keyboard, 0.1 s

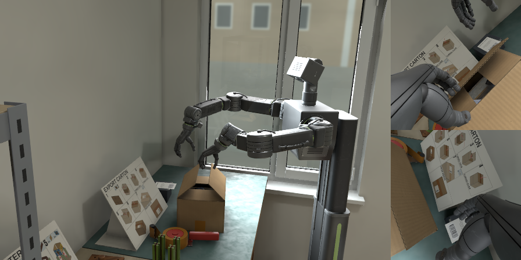R -31 626 1844, 30 95 8, -87 31 -38, 66, tips 13 0 105, 18 79 106, 3 79 105, -10 79 102, -24 80 90. L 77 632 1664, 1 100 1, 97 0 -23, 36, tips 13 -15 104, 17 -64 105, 4 -64 105, -11 -64 102, -23 -66 91. Base. Camera 1714, 1 26 96, 100 -2 0

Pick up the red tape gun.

R> w1 L> w1 x1 B 0 3 0.0
